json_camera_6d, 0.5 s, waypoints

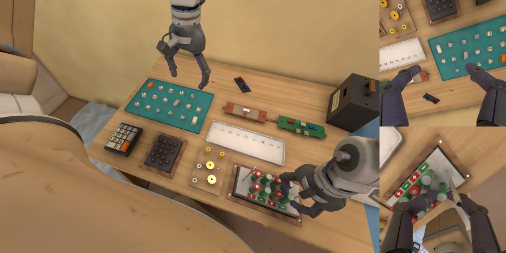R 260 184 418, 2 57 82, 42 74 -52, 13, tips 0 -16 146, 0 14 147. L -7 -136 459, 0 56 83, -82 -47 32, 76, tips 0 47 146, 0 -46 146. Base. Head 35 56. Camera 524, 0 -56 -83
{"right": {"position": [0.260, 0.184, 0.418], "rotation": [0.907, -0.358, 0.223, 0.422, 0.741, -0.522], "gripper": 0.013, "thumb": [0.000, -0.016, 0.146], "index": [0.000, 0.014, 0.147]}, "left": {"position": [-0.007, -0.136, 0.459], "rotation": [-0.568, 0.682, -0.461, -0.823, -0.468, 0.322], "gripper": 0.076, "thumb": [0.000, 0.047, 0.146], "index": [0.000, -0.046, 0.146]}, "base": [0.000, 0.000, 0.000], "head": [0.608, 0.970]}

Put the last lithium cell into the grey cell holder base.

{"right": {"position": [0.260, 0.187, 0.422], "rotation": [0.906, -0.359, 0.223, 0.422, 0.742, -0.521], "gripper": 0.000, "thumb": [0.000, -0.009, 0.143], "index": [0.000, 0.004, 0.143]}, "left": {"position": [-0.007, -0.136, 0.458], "rotation": [-0.568, 0.682, -0.461, -0.823, -0.468, 0.322], "gripper": 0.076, "thumb": [0.000, 0.047, 0.146], "index": [0.000, -0.046, 0.146]}, "base": [0.000, 0.000, 0.000], "head": [0.608, 0.970]}
